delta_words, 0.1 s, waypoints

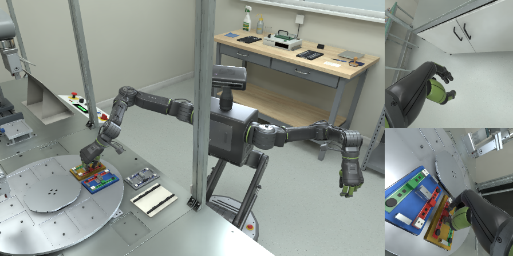R -465 910 1134, -26 94 23, -71 -3 -70, 5, tips 15 32 124, 16 58 126, 7 45 63, -10 43 56, -22 42 51. L 641 873 965, 11 97 21, 6 -21 97, 25, tips 15 -27 124, 24 -67 125, 7 -67 126, -10 -40 66, -21 -39 59. Base. Camera 939, 1 52 86, 100 -2 0

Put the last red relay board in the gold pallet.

R down 3 cw 1 close 5t502511497i501490497m500500500r500499501l500500500 L near 1 open 1t500500499i500499499r500500500l500500500 B500500500
